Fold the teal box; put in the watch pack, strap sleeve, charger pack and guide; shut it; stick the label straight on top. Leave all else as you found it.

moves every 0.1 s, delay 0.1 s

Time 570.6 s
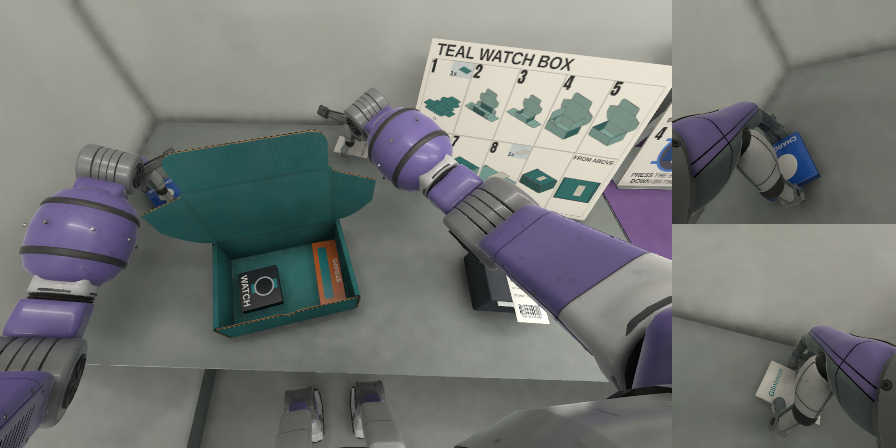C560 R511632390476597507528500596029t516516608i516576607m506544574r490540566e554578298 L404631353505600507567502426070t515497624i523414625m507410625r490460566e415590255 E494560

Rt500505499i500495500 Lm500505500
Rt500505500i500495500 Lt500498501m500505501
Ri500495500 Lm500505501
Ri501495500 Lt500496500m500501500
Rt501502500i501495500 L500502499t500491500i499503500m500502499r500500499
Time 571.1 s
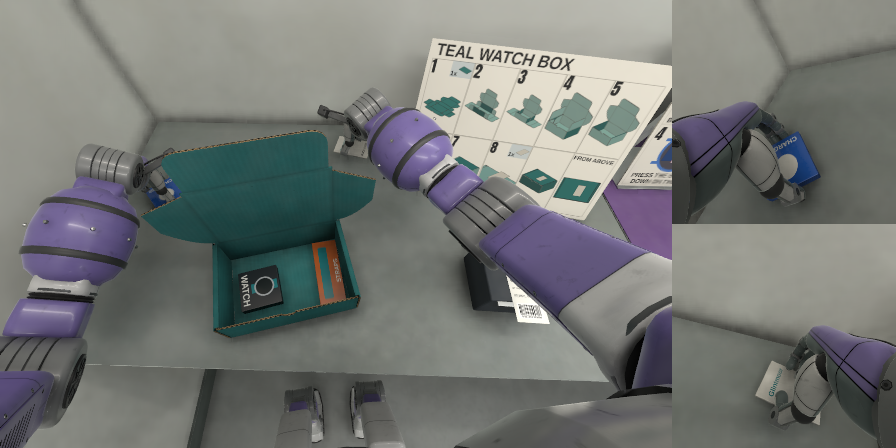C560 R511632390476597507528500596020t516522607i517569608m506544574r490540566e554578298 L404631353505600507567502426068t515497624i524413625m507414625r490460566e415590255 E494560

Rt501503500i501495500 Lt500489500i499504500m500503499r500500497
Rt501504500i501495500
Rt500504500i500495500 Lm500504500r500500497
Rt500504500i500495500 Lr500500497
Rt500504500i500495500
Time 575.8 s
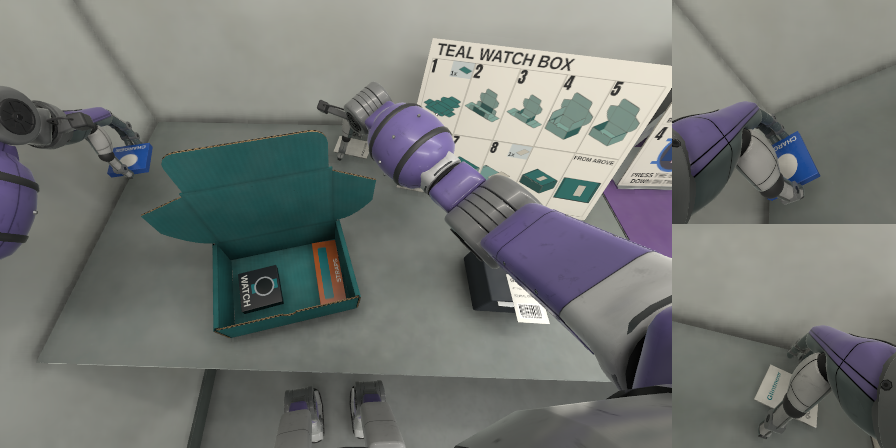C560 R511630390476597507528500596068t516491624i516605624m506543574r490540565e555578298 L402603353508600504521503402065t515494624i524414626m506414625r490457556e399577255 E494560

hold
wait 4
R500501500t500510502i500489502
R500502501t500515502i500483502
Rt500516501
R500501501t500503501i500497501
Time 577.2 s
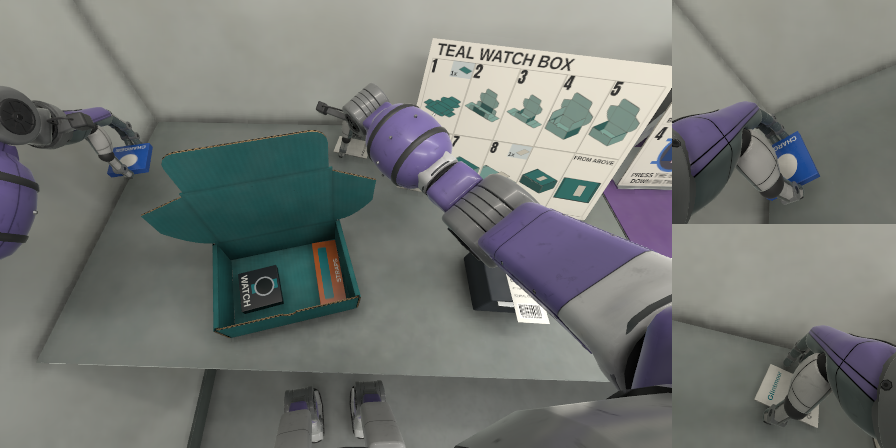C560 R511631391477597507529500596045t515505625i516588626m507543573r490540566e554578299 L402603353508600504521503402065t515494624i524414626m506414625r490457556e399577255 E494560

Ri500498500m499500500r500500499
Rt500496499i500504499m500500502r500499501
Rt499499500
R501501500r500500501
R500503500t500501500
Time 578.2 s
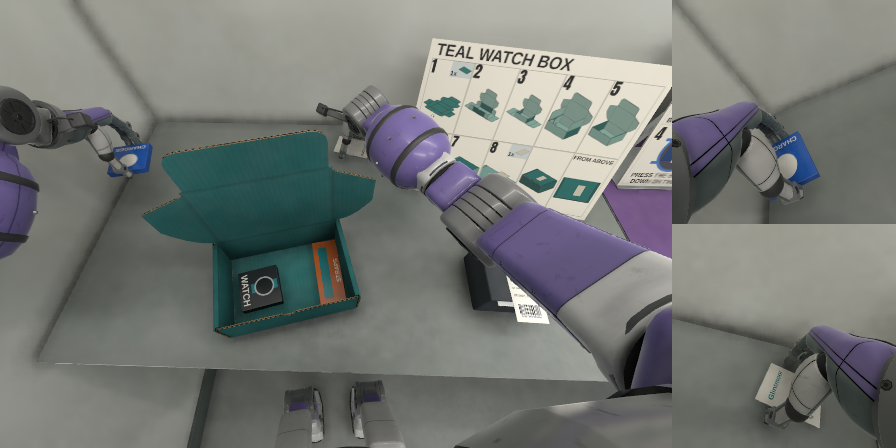C560 R511632391477597507529500596046t515505624i516589625m506543575r490540566e553578299 L402603353508600504521503402065t515494624i524414626m506414625r490457556e399577256 E494560

L500500501
hold
R500503499t501501500
Rt501502500
R500503499501500500500
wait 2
Rt501501501
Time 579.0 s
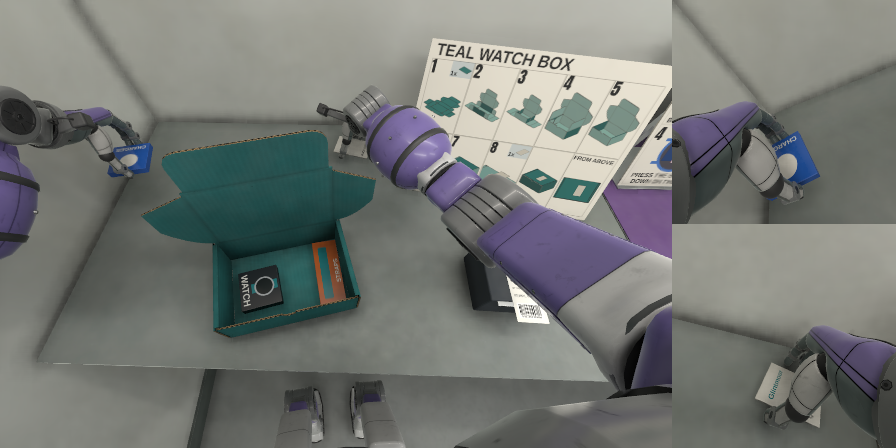C560 R511632391477597507529500596046t515505625i516589625m506543575r490540566e553578299 L402603353508600504521503402065t515494624i524414626m506414625r490457556e399577256 E494560

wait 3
R499504500499500500500
R499504501498499500500
hold
R500503499499500500500t500500499i500500501
hold
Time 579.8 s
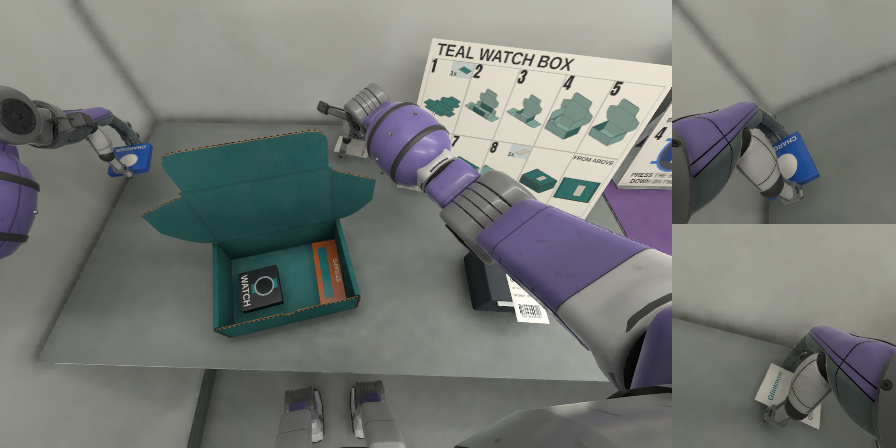C560 R511632391477597505528502596045t516506625i515588625m506543575r490540566e553577300 L402603353508600504521503402065t515494624i524414626m506414625r490457556e399577256 E494560

Rt499499500
R499504499t499499500
Ri500501500
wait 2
Rt500505500i500496500
hold
Ri500495500
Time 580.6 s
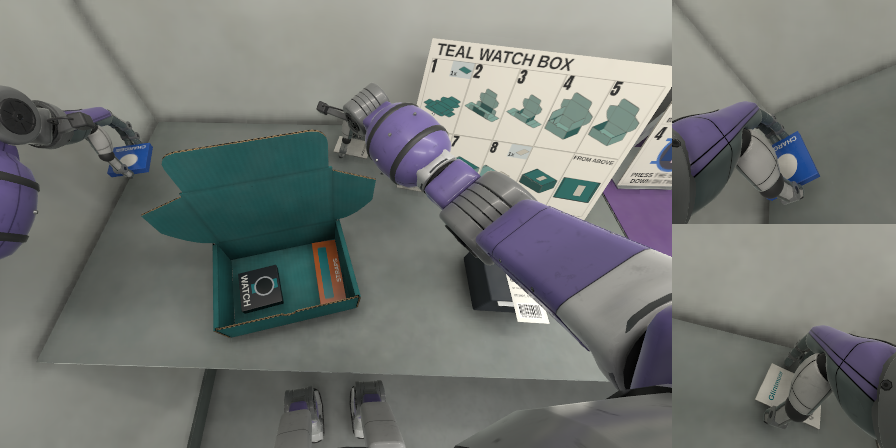C560 R511632391477597506528501596043t515507624i515588625m506543575r490540566e553577299 L402603353508600504521503402065t515494624i524414626m506414625r490457556e399577256 E494560

R500504499t500504500i500495500
hold
Rt500503500i501494500
hold
hold
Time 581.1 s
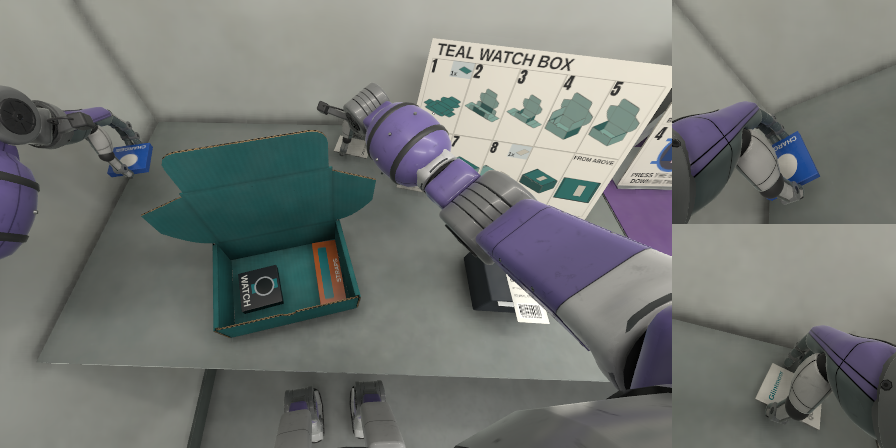C560 R511632391477597506528501596038t515512624i515586625m506543575r490540566e553577299 L402603353508600504521503402065t515494624i524414626m506414625r490457556e399577256 E494560

Rt500503500m500500499r500500499
Rt500503500m500500497r500500497
Rt500503500i500494500
Rm500500497r500500497
Rt500502500i500493500m500500497r500500497
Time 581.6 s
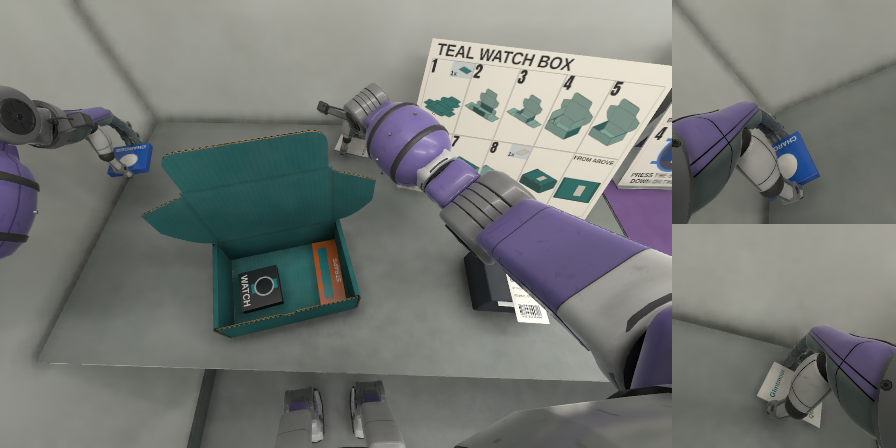C560 R511632391477597506528501596035t515515624i515585625m506543572r490540563e553577299 L402603353508600504521503402065t515494624i524414626m506414625r490457556e399577255 E494560

R499504498r500501498
Rt500502500m500500498
Rt500502500
Rr500500499
hold
Ri500493500
Lt499482499m501508499
hold
Rt500503499
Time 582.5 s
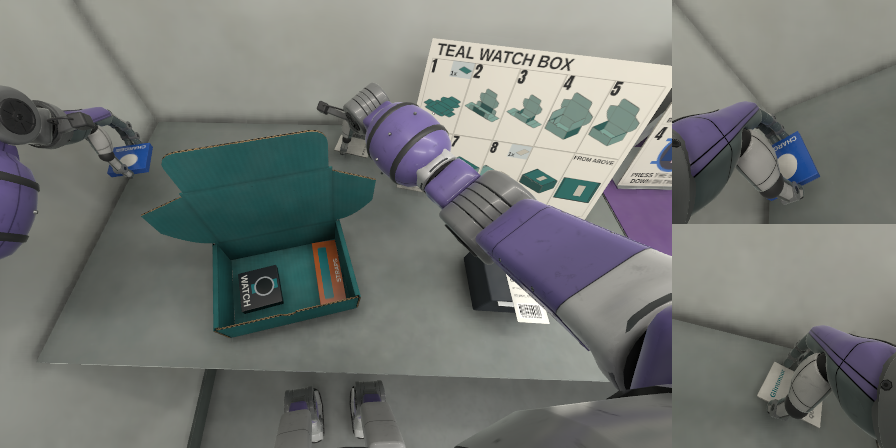C560 R511632391477597505528501596033t515515624i515584625m506543569r490541560e553577300 L402603353508600504521503402065t514494624i524415626m507414625r490457556e399577255 E494560

hold
Lt502483499m499509499
Rt500502500
R499505495499499501500t500501500i500494500r500500501
R499504491498497501500t500500501i500495500
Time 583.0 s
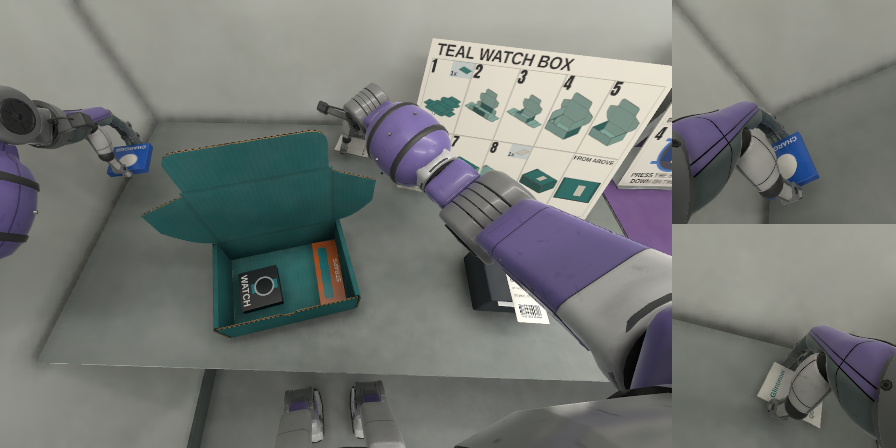C560 R511632391476597505528501596032t515517624i515584625m506543569r490541560e553577299 L402603353508600504521503402065t514494624i524415626m507414625r490457556e399577255 E494560

R500504487498495500500t500499500m500500501r500500502
R500504486498494500500i500496500m500500502
R500503485498494500500t500499500r500500502
R500503486498495501500t500499500m500500502
R500503487498494501500r500499502
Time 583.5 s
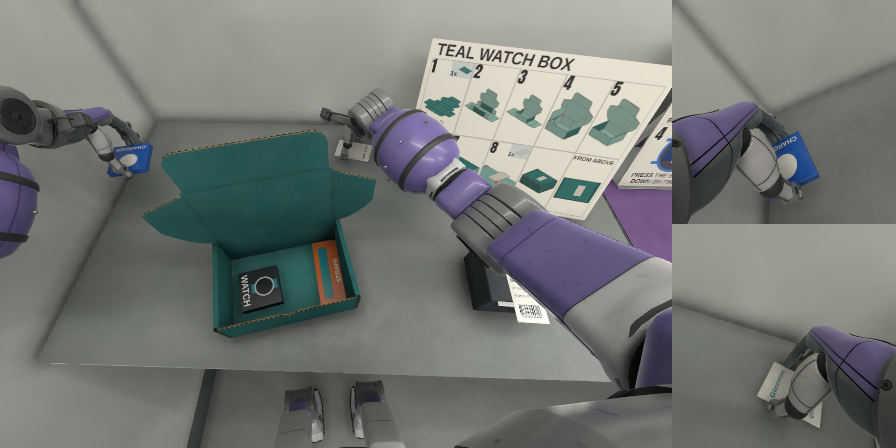C560 R511632385476597502519502598033t515516624i515584625m506543570r490541563e559581296 L402603353508600504521503402065t514494624i524415626m507414625r490457556e399577255 E494560

R500503488498491500500t500499500m500500502 Lt502482499
R501503488499490500500
R500503488499490500500
R501503488499490500500
R501503488498489500500
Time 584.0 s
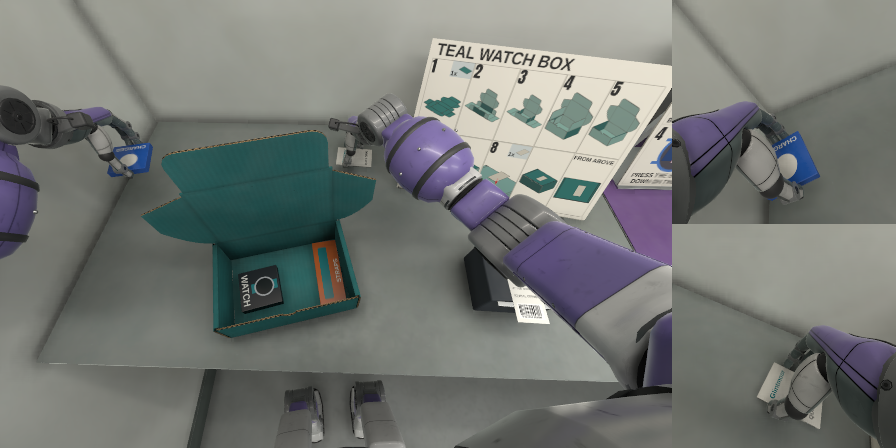C560 R511632379475597498503503600033t515515624i514583625m506543573r490540564e565582293 L402603353508600504521503402065t515494624i524415626m507414625r490457556e399577255 E494560

R501503489498489500500
R500503489499489500500
R501503488499490500500t500498500m500500502r500500502
R500500500500500500500
Ri501496500
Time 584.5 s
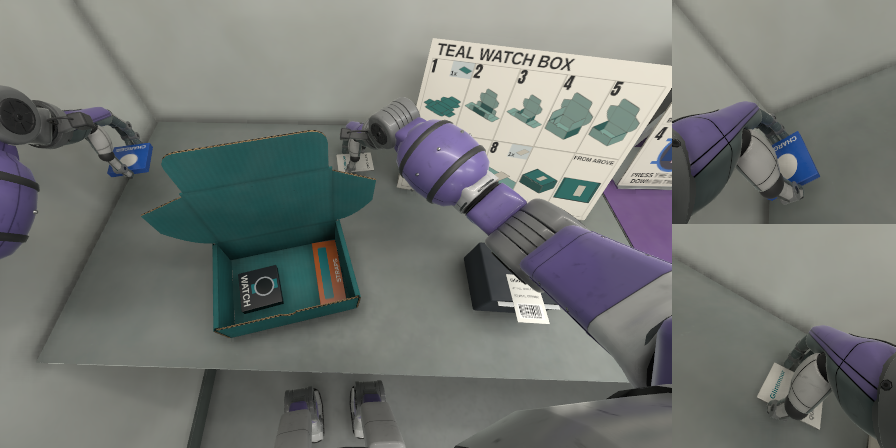C560 R511632375476597494486503599033t515515624i514583625m506543573r490540565e569582292 L402603353508600504521503402065t515494624i524415626m507414625r490457556e399577255 E494560

hold
Ri500500501
Ri500501500
Ri500501500
R500502500
R499504500
R499505499
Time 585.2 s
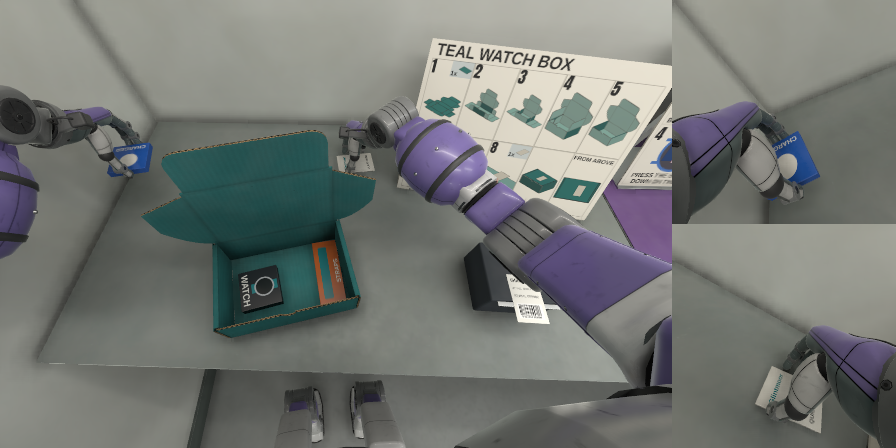C560 R511632376476597495490503599034t515513624i515580625m506543574r490540566e568582292 L402602353508600504521503402065t515494624i524415626m507414625r490457556e399576255 E494560

R499506499
hold
R500505499t500500501
R500504496499498500500i500502501
R500504493499494500500t500501501
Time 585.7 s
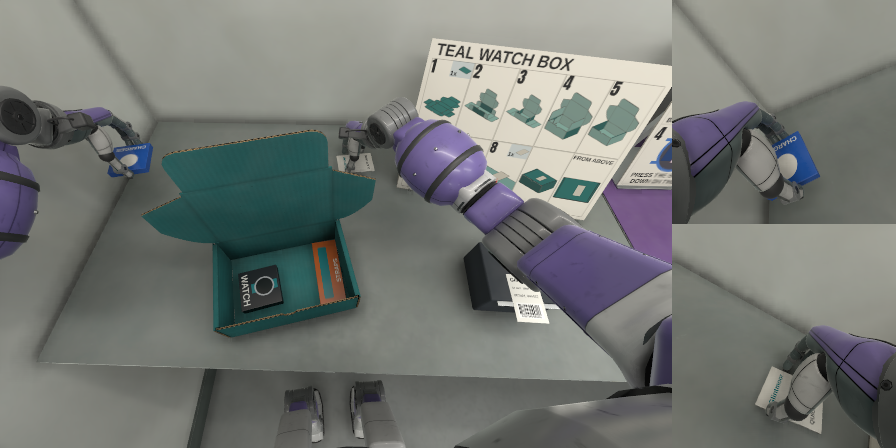C560 R511632376476597495489502599034t515513625i515581625m506543574r490540566e568582292 L402603353508600504521502402065t515494624i524415626m507414625r490457556e399577256 E494560

R501504490500491500500
R501505488500490499500t499498500
R501504488499491499500i500497500
R501504488498491500500i501495500
R501504488498490500500i501494500
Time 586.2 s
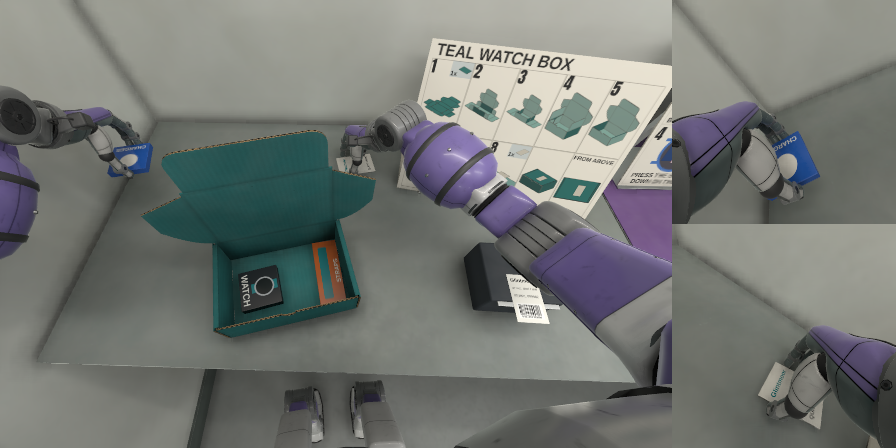C560 R512632372477597492475502597037t515513625i514586626m506543574r490540566e572582291 L402603353508600504521503402065t515494624i524415626m507414625r490457556e399577255 E494560

R501504488499490500500i501493500
R501503489499491500500i500492500 Lt502482499
R501503488498491499500i500492500
R501503489498490499500t500503500i500497500m500500499r500500499
R501504489498490500500t501504500m500500497r500500497
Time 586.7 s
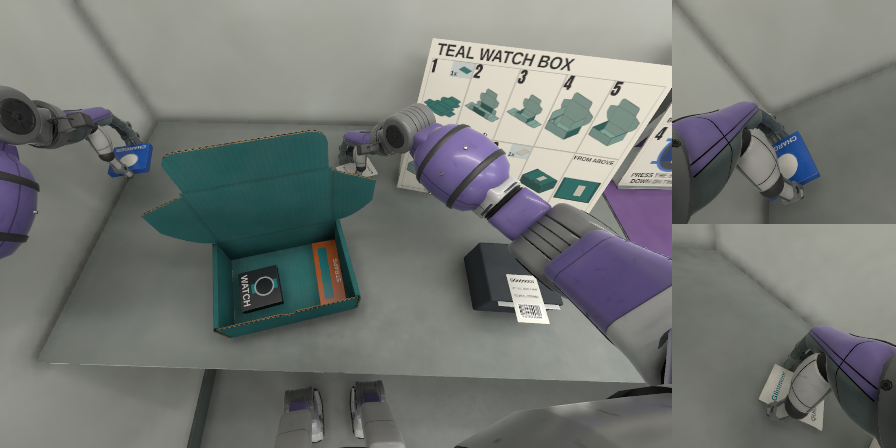C560 R512632366479597489459502591035t515513625i515582626m506543574r490540566e576581290 L402603353508600504521503402065t515494624i524415626m507414625r490457556e399577255 E494560

R501504489498490500500t501505500i501497500
R501503489499490499500m500500497r500500497
R501503489499490499500m500500497r500501498
R501503490498490500500t499502500r500501498
R501503490498490500500t499502499m500500498r500501498
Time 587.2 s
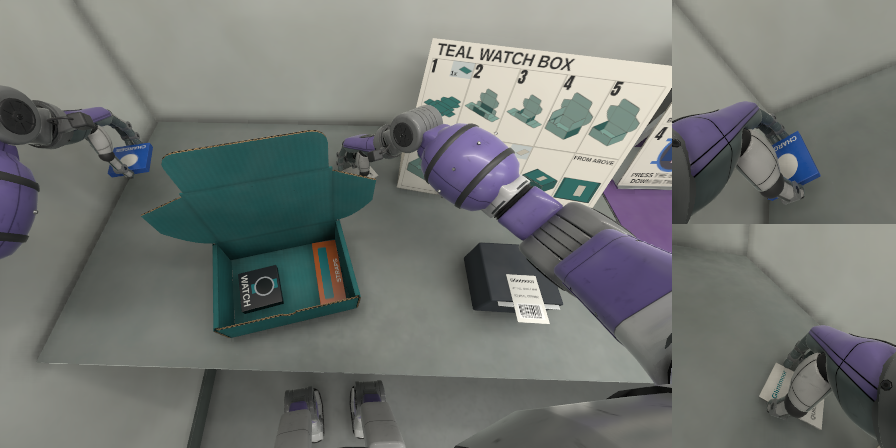C560 R512632361481597485443502582032t516516625i515584626m506543570r490541562e579580289 L402603353508600504521503402065t516494624i524415626m507414625r490457556e399577255 E494560

R501503489499490499500
R501503489499490499500
R502503490499491499500t500502500
R502503490499490499500t500501500
R501503489499490500500i500496500r500500501
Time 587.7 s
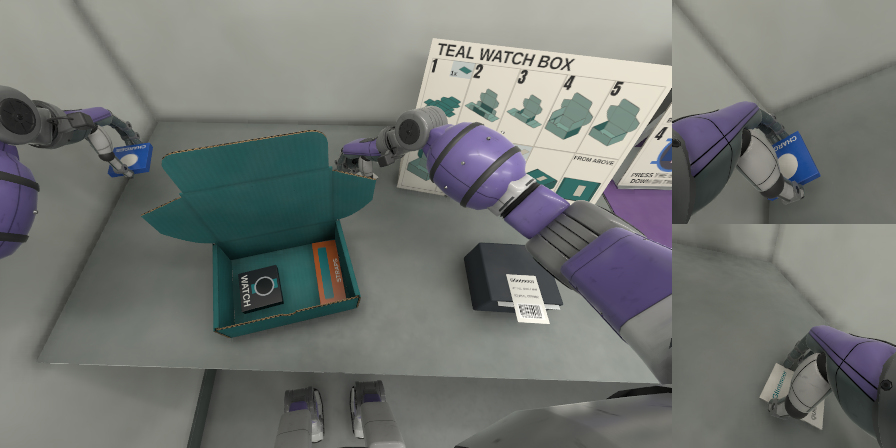C560 R513632357484597482430502572031t515517624i515584626m506543569r490541560e581579289 L402603353508600504521503402065t516494624i524415626m507414625r490457556e399577255 E494560

R501503489499490500500t500499500i500497500m500500501
R501503489499490499500r500499502
R501502492499493499500m500500502
R501502495t500499500i501498500m500500502r500499502
Rm500500502
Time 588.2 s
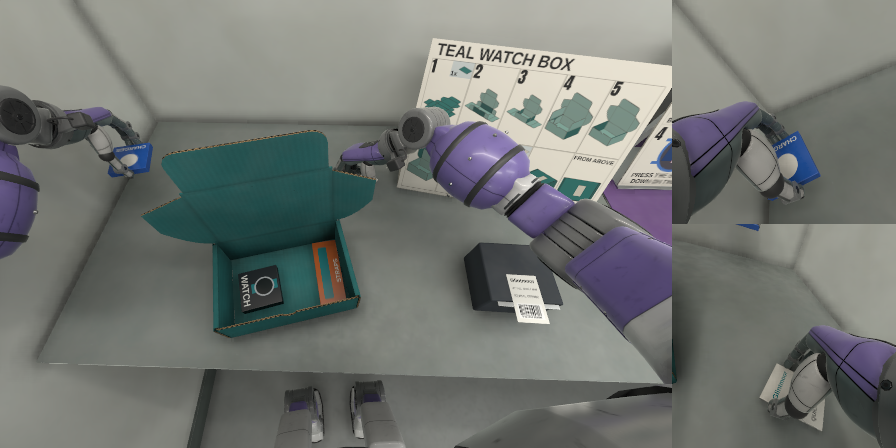C560 R513632353487597480420502561032t515517624i514583625m506543570r490540562e582579289 L402603353508600504521502402065t516494624i524415626m507414625r490457556e399577255 E494560

R501503498499499500500
Rm500500501r500500501
Rm500500501
hold
R502502495499499499500 Lt500482499
R505503491499498499500
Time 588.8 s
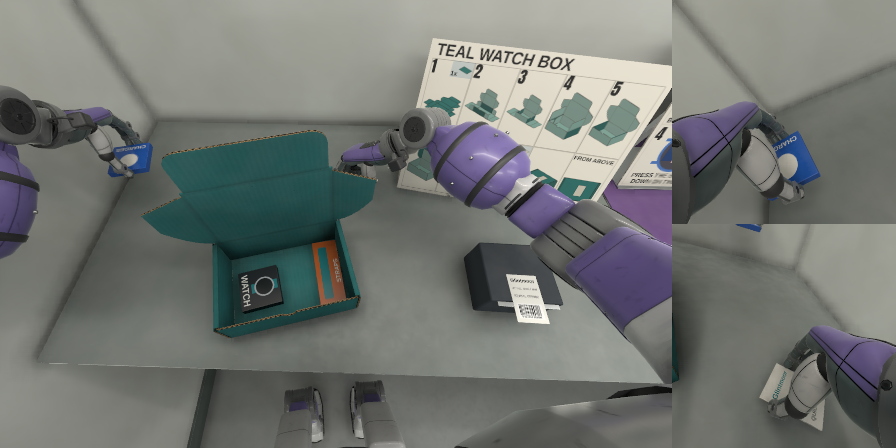C560 R514632352487597480420502560032t515516624i515584625m506543572r490540564e582579289 L402603353508600504521503402065t515494624i524415626m507414625r490457556e399577255 E494560

R508503489499498499500
R510502488499498499500t500501500i500496500
R510502487499498499500t500503500i500494500m500500499r500500499
R510502488499498499500m500500498r500501498
R510502488499498499500m500500497
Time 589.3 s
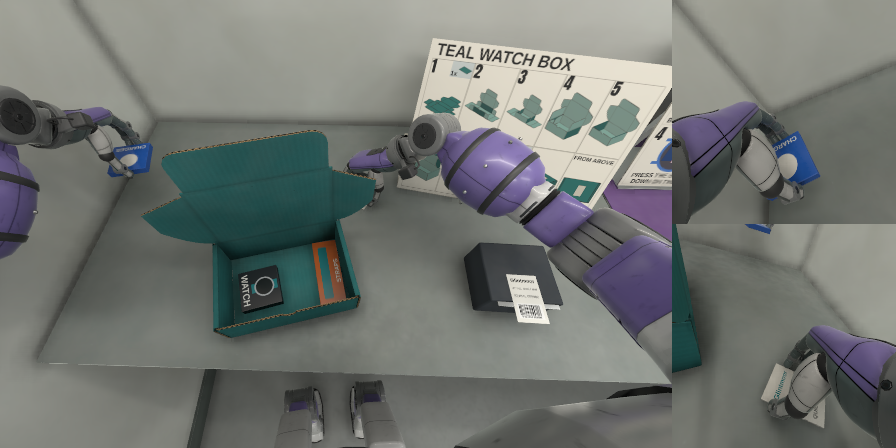C560 R518632347488597479418502557031t515517624i515583625m506543572r490540564e586579286 L402603353508600504521503402065t515494624i524415626m507414625r490457556e399577255 E494560

R510502487498498499500t500501500
R510502488498498500500t500499500i500497500m500500499
R510502489m500500501
R510502490i500498500r500500501
R510502490500499499500t500499500m500500502
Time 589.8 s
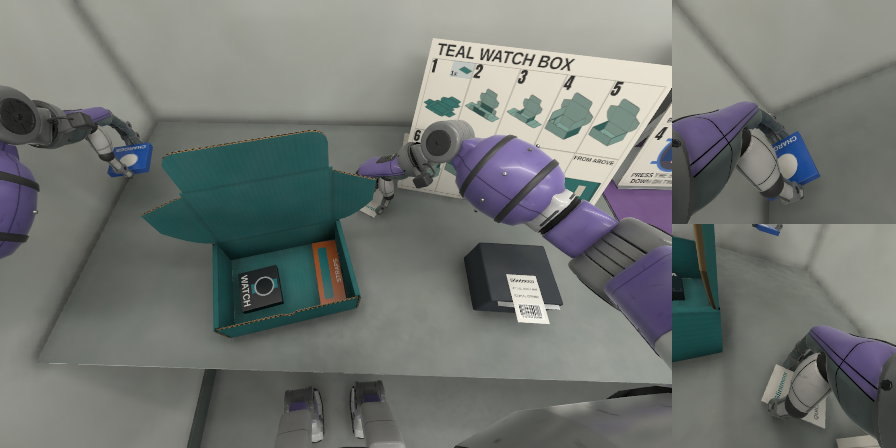C560 R523632341489597478417503555031t515517624i515583625m506543570r490541562e593578281 L402603353508600504521503402065t515494624i524415626m507414625r490457556e399577255 E494560

R510502491i500499500
R511502491499499500500r500499501
R511502490499499500500t500499500m500500501r500499501
R510502490
R510502490499499499500m500500501r500500501
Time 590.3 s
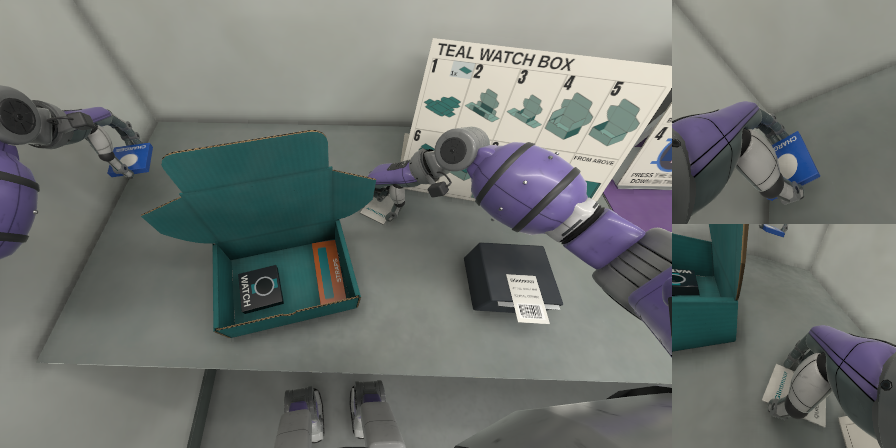C560 R528632337489597478416503554032t515517624i515584625m506543572r490540564e598577277 L402603353508600504521503402065t515494624i524415626m507414625r490457556e399577255 E494560

R510502490
R511502490499499499500
R511502490
R510502490500499500500i500497500
R507502488t500501500i500496500m500500499r500500499
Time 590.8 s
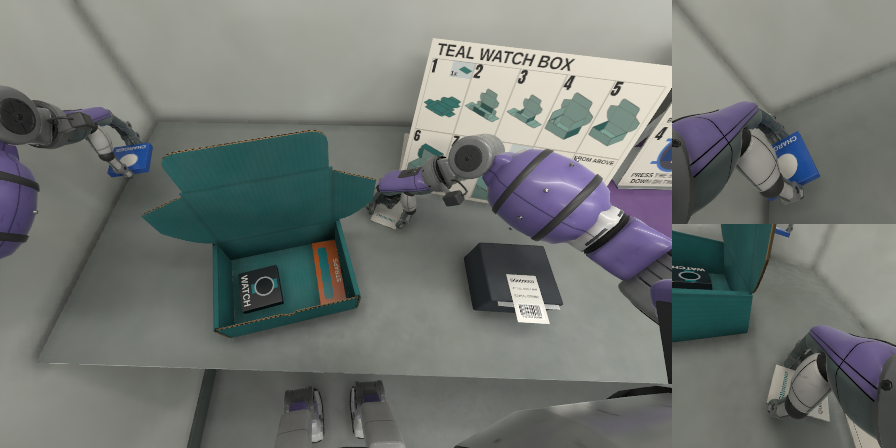C560 R532632332490597478415503553032t515516624i515584625m506543573r490540565e601575274 L402603353508600504521503402065t515494624i524415626m507414625r490457556e399577255 E494560

R507502486499498499500i501496500
R506501485
R507501485i501497500
R507501486499499500500t501500500i500498500
R507501486t500499500
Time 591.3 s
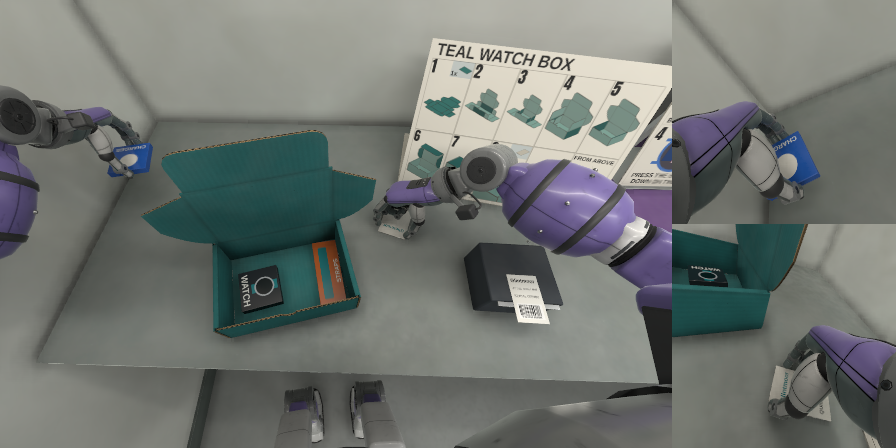C560 R536632325490597477414503551031t515517624i515582625m506543572r490540564e606573269 L402603353508600504521503402065t515494624i524415626m507414625r490457556e399577255 E494560

R506501486500499500500m500500501
R506501486i500499500r500500501
R506500487499499500500
R505500490499499500500
R502501495
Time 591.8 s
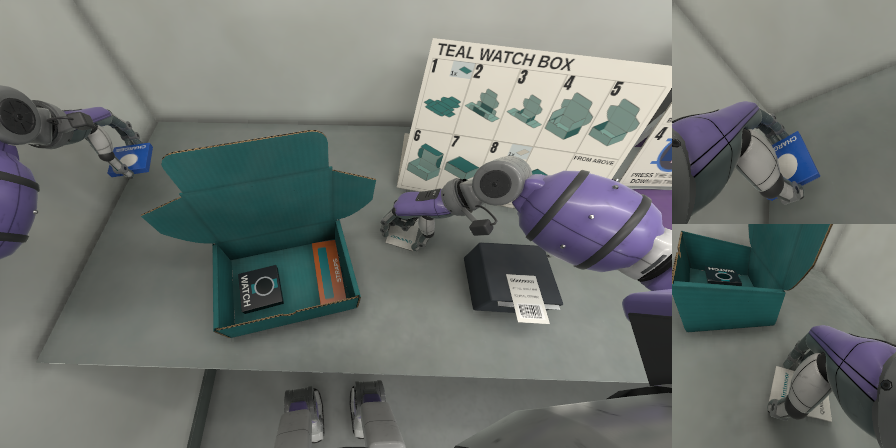C560 R539631318490597477413503550032t515516624i515582625m506543573r490540565e611570264 L402603353508600504521503402065t515494624i524415626m507414625r490457556e399577255 E494560

hold
hold
R500499500
R500498499t500497500i500501500m500500501r500500501
Rt500492500i500504500
R500499500t500490500i500506500m500500502r500500501
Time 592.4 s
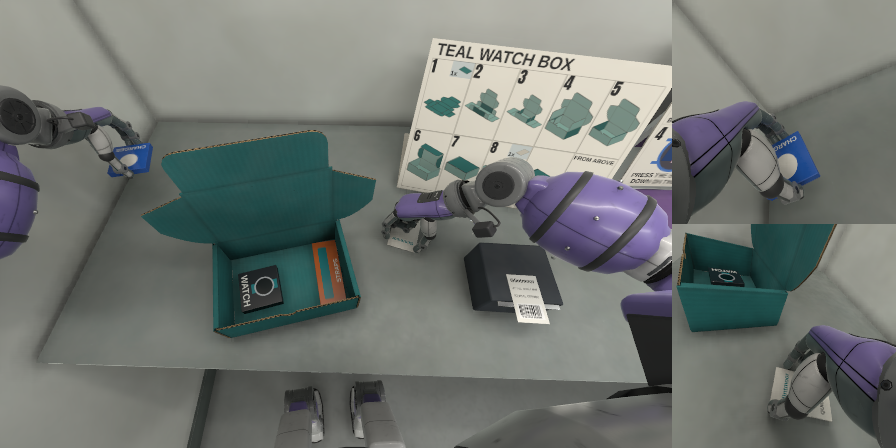C560 R539631318491597477413504549033t515515624i515582625m506543573r490540565e611569263 L402603353508600504521503402065t515494624i524415626m507414625r490457556e399577255 E494560

hold
R500500501500499500500
R501501505500496500500
R501501509500493500500
R502500511500492499500
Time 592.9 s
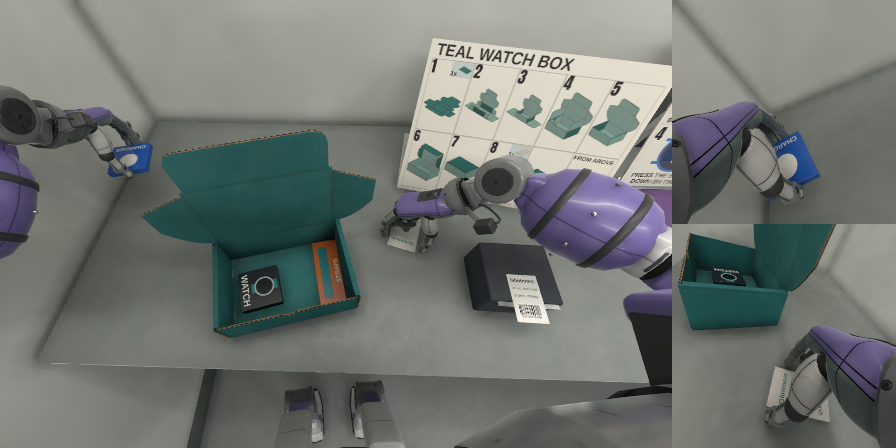C560 R539631319491597476411503546045t515506624i515588625m506543575r490540566e611570264 L402603353508600504521503402065t515494624i524415626m507414625r490457556e399577256 E494560

R502500510500491499500
R502500510501491500500
R501500509501492500500
R501500506500495500500
hold
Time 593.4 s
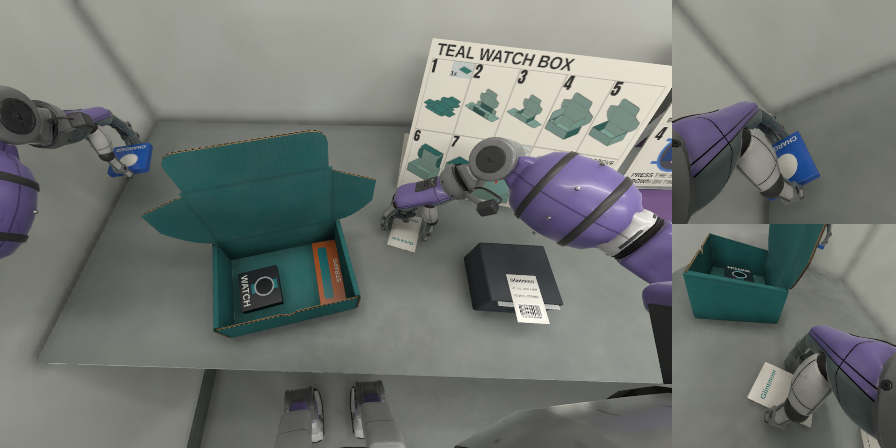C560 R540631324496597476405504532045t515506624i515588625m506543575r490540566e607571270 L402603353508600504521503402065t515494624i524415626m507414625r490457556e399577255 E494560

hold
hold
R500502500
R500504500
R500505499
R500505499
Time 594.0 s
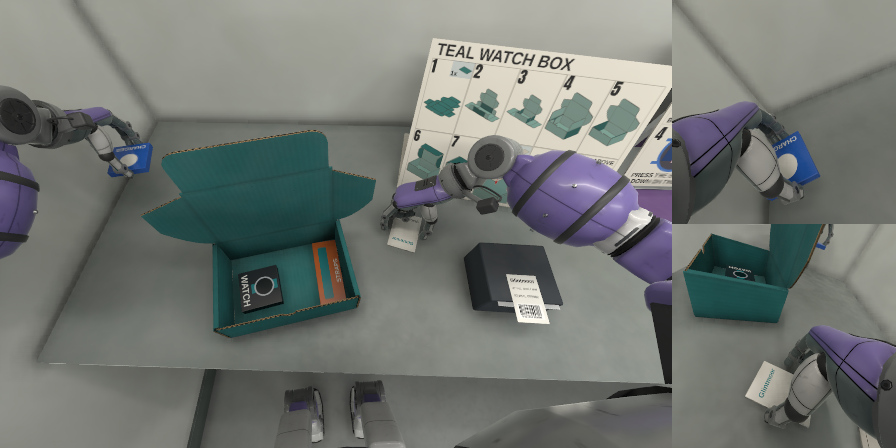C560 R540632325496597476405504531044t515506624i515587625m506543575r490540566e606572271 L402603353508600504521503402065t515494624i524415626m507414625r490457556e399577255 E494560

Ri500501500
R501504499
R501503499i500502500
Ri500502501
Ri500502501
Ri500503501
hold
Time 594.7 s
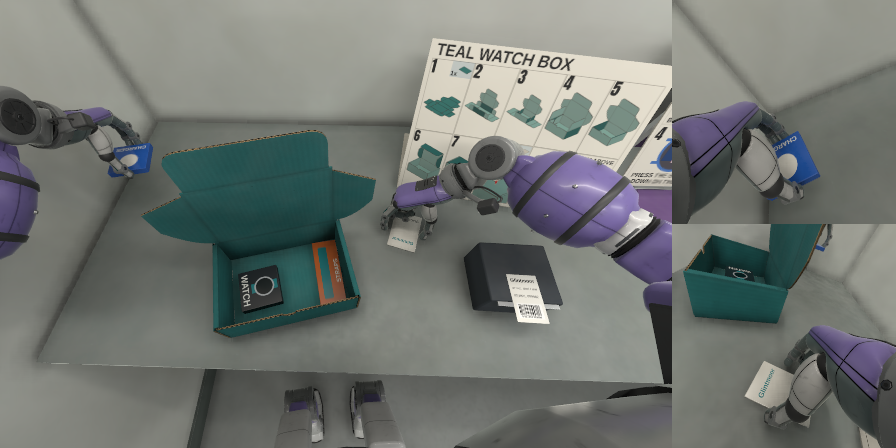C560 R540632325495597476405503531045t515505624i515587626m506543575r490540566e606572271 L402603353508600504521503402065t515494624i524415626m507414625r490457556e399577256 E494560

Ri500503500
hold
Rt500506500i500499499
R500503499i500493499
Ri500492499
R500502499t500505500i500494500
Ri500494500
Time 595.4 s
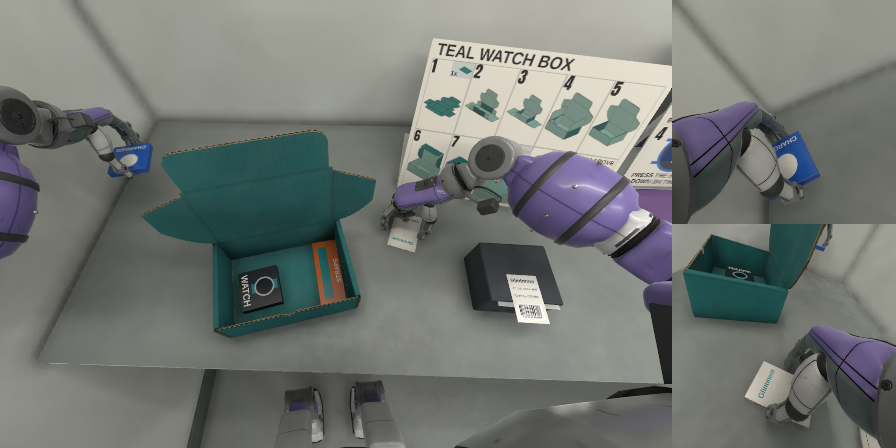C560 R540632325495597476405503531038t515511624i515584625m506543575r490540566e606572271 L402603353508600504521502402065t515494624i524415626m507414625r490457556e399577255 E494560

hold
Rt500502500i500494500m500500499r500500499
Rt500502500i500494500m500500497r500500497
hold
Rt500503500i500494500m500500497r500500497
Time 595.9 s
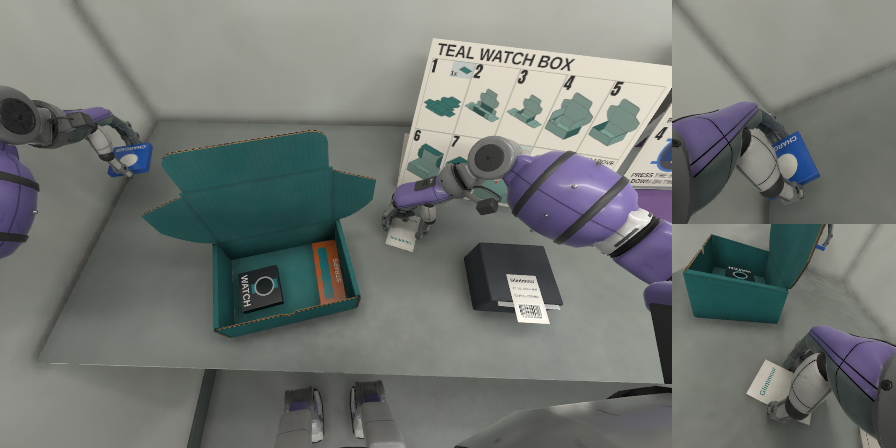C560 R540632325495597476405503531033t515514624i515582625m506543574r490540565e606572271 L402603353508600504521503402065t515494624i524415626m507414625r490457556e399577255 E494560

Rm500500497r500501498
R501503499m500500497r500501498
Rt500503500i500494500
hold
hold
hold
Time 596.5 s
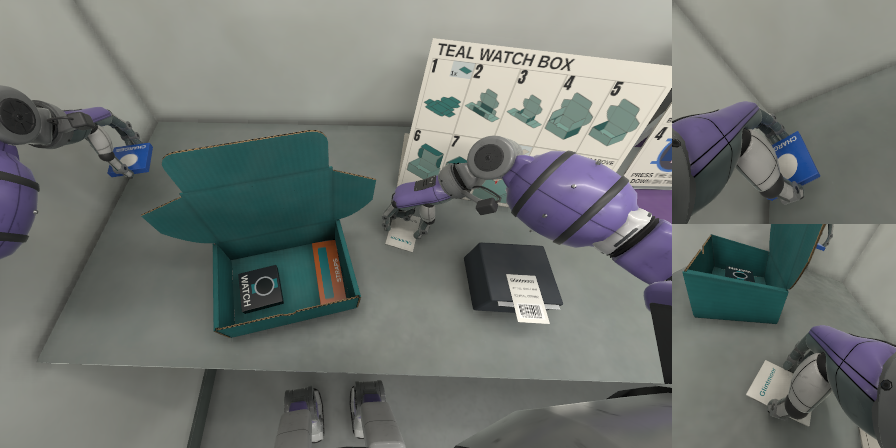C560 R540632325495597476405503531030t515517624i515580625m506543569r490541561e606572271 L402603353508600504521503402065t515494624i524415626m507414625r490457556e399577255 E494560

Rt500501500
Ri500496500m500500501r500500501
Rt500499500
Ri500497500m500500502r500499502
Rm500500502r500499502
hold
Rm500500502r500500501
Rr500500501
Ri500498500
Rt500499500r500500501 B497500501
B487500502
R502503498 B473500504
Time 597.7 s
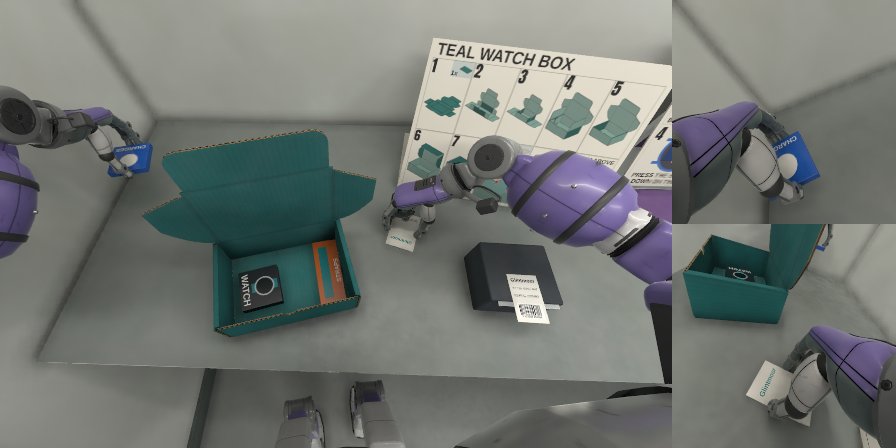C560 R540632325495597476405503531031t515516624i514580625m506543572r490540564e606572270 L402603353508600504521502402065t515494624i524415626m507414625r490457556e399576254 E494560

B459501507
Ri501497500 B449501509
Rt500501500i501496500 B442500510
B438500510
Rt500499500i501500500m500500502r500500502 B440501510
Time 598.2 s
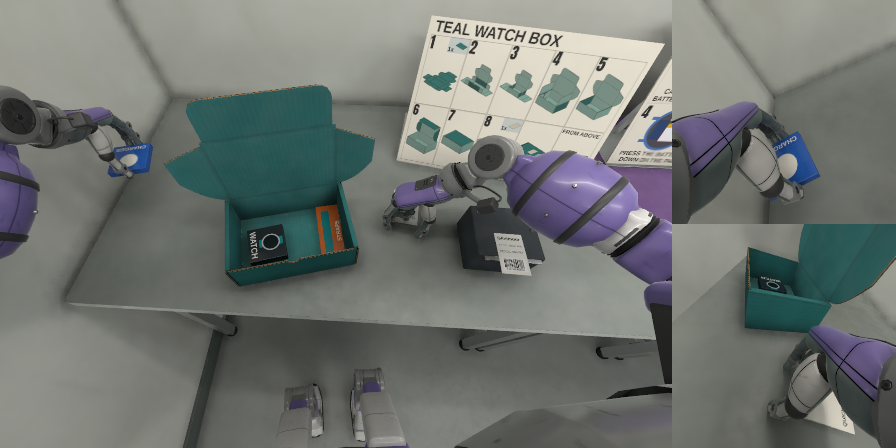C560 R540632325495597476405503532030t515516624i514578625m506543572r490541564e606572271 L402603353508600504521502402065t515494624i524415626m507414625r490457556e399577255 E494560

R500500500500500500500 B503500500
Ri501502500
Ri500501500
R500507517
hold
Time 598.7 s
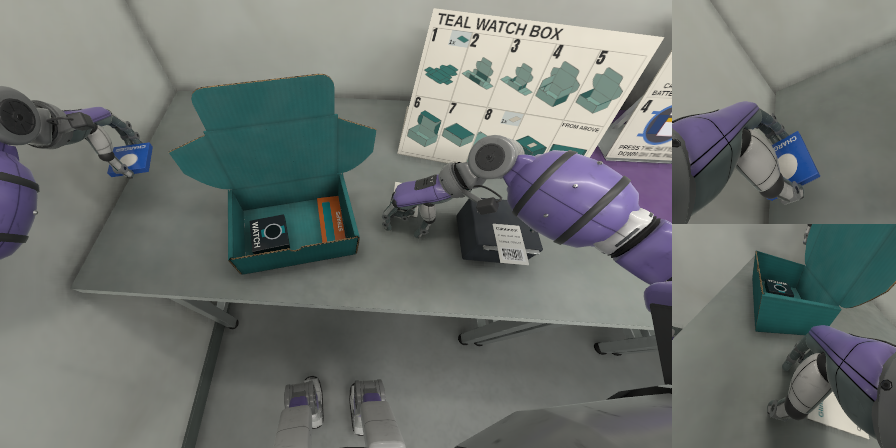C561 R540632323494597475405502531030t515515624i516576625m506543574r490541566e607572264 L402604352508600503521501402065t515494624i524415626m506414625r490457556e400576249 E494560

hold
hold
hold
hold
hold
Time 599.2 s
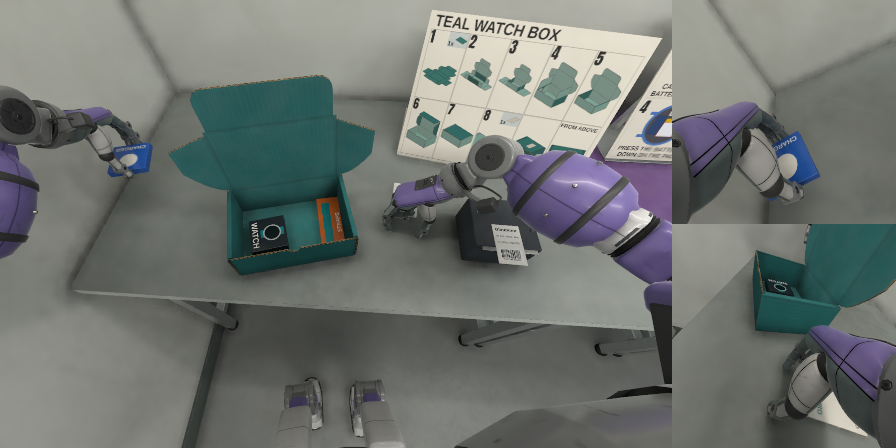C560 R540632324495597476405503531031t515515624i515578625m506543574r490541566e606572270 L402603353508600504521502402065t515494624i524415626m506414625r490457556e399576254 E494560

R500499498 B500500500
hold
hold
hold
hold
